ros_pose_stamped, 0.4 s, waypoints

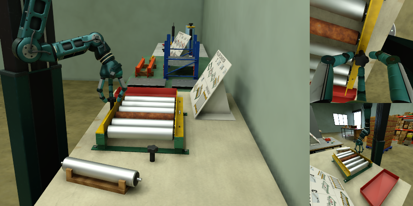R 199 149 138, 0 0 -100, -96 -27 0, 45, tips 0 -31 153, 27 16 153, -27 15 152. Base. Camera 1078 -813 551, -53 78 -32, 82 57 1
pose: {position: {x: 0.1993, y: 0.1490, z: 0.1377}, orientation: {x: 0.798, y: -0.603, z: 0.000, w: 0.001}}
gripper: {position: 0.0453}
thumb: {thumb_x: 0.0000, thumb_y: -0.0310, thumb_z: 0.1526}
index: {index_x: 0.0269, index_y: 0.0155, index_z: 0.1528}
middle: {middle_x: -0.0266, middle_y: 0.0154, middle_z: 0.1522}
base: {forward: 0.0000, left: 0.0000, turn_left: 0.000}

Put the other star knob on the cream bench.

pose: {position: {x: 0.1994, y: 0.1493, z: 0.1376}, orientation: {x: 0.798, y: -0.602, z: 0.000, w: 0.002}}
gripper: {position: 0.0334}
thumb: {thumb_x: 0.0000, thumb_y: -0.0243, thumb_z: 0.1526}
index: {index_x: 0.0204, index_y: 0.0117, index_z: 0.1529}
middle: {middle_x: -0.0226, middle_y: 0.0134, middle_z: 0.1522}
base: {forward: -0.0001, left: 0.0000, turn_left: 0.000}
